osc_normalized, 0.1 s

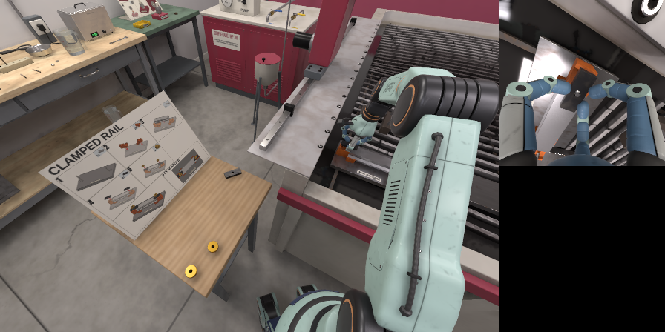R 523 -336 922, 7 4 -100, 73 -69 3, 26, tips 0 -26 133, 15 11 131, -15 11 131. Base. Head -12 52. Camera 47 194 1512, 60 -13 -79, -21 -98 0

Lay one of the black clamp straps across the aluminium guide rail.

[0.003, -0.002, -0.025, 0.000, 0.000, 0.000, 0.85, 0.000, 0.000, 0.000, 0.000, 0.000, 0.000, 0.000, 0.000, 0.000, 0.000, 0.000, 0.000, 0.000, 0.000]
